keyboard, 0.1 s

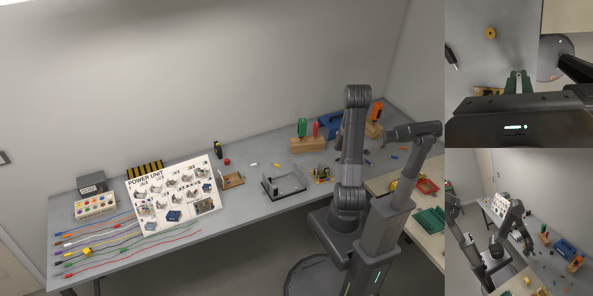R 567 1438 1300, 0 100 0, 38 0 -92, 11. Base. Camera 1470, -5 67 74, 100 8 0

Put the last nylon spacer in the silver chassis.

> a2 r14 x11
